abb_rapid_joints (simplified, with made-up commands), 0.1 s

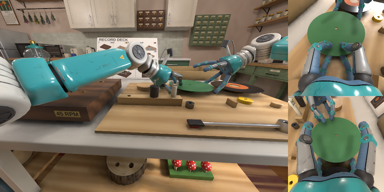R joints 42 65 -28 76 -56 72 -117, 542 -336 63, 20 81 -55, 60 -55 -58, 126, tips 0 -73 123, 73 0 123, 0 74 122, -73 0 123. L joints 66 -1 -42 60 -113 48 -73, 538 -202 34, 20 -82 -54, -60 -53 59, 29, tips 0 21 123, 21 0 123, 0 -21 123, -21 0 123. Torso joints 350. Base. Head -8 23. Camera 170 -14 156, 91 -13 -40, -15 -99 0
T_ROB_R: MoveAbsJ [42.1,64.7,-28.3,76.0,-56.2,72.4,-117.1], v10, fine, tool0;
T_ROB_R: g_MoveTo 126.1;
T_ROB_R: Set_thumb [0.0,-73.0,122.9];
T_ROB_R: Set_index [72.8,0.0,122.8];
T_ROB_R: Set_middle [0.0,73.6,122.4];
T_ROB_R: Set_ring [-73.4,0.0,122.7];
T_ROB_L: MoveAbsJ [66.1,-0.6,-42.1,60.0,-113.3,48.4,-72.7], v10, fine, tool0;
T_ROB_L: g_MoveTo 28.6;
T_ROB_L: Set_thumb [0.0,21.1,123.2];
T_ROB_L: Set_index [20.7,0.0,123.3];
T_ROB_L: Set_middle [0.0,-20.9,123.4];
T_ROB_L: Set_ring [-20.7,0.0,123.2];
Set_torso [350.0];
Set_base [0.0,0.0,0.0];
Set_head [-8.4,23.2];

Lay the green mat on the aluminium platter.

T_ROB_R: Set_thumb [0.0,-72.6,122.5];
T_ROB_R: Set_index [73.2,0.0,122.6];
T_ROB_R: Set_middle [0.0,73.7,122.4];
T_ROB_R: Set_ring [-74.4,0.0,122.3];
T_ROB_L: MoveAbsJ [66.1,-0.6,-42.1,60.3,-113.5,48.5,-72.5], v20, fine, tool0;
T_ROB_L: g_MoveTo 26.2;
T_ROB_L: Set_thumb [0.0,19.1,123.2];
T_ROB_L: Set_index [18.3,0.0,123.4];
T_ROB_L: Set_middle [0.0,-18.3,123.5];
T_ROB_L: Set_ring [-18.7,0.0,123.2];
Set_base [-0.1,0.0,0.0];
Set_head [-8.3,23.2];
